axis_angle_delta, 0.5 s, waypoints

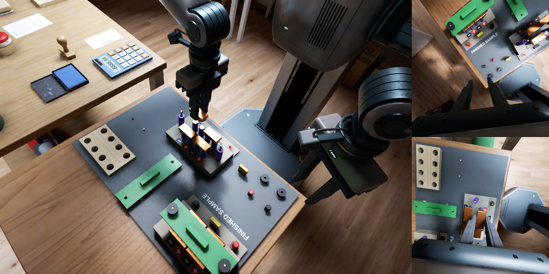R 501 -50 136, 0 -1 -100, -100 -3 0, 25. L 505 282 197, 0 0 -100, -42 -91 0, 42. Camera 825 264 662, -44 -37 -82, -73 68 8

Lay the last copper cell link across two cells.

right position: 0.1 0.4 -1.8; rotation: 0.62 0.17 0.77 0.8; gripper: 0.0
left position: 0.0 0.0 0.0
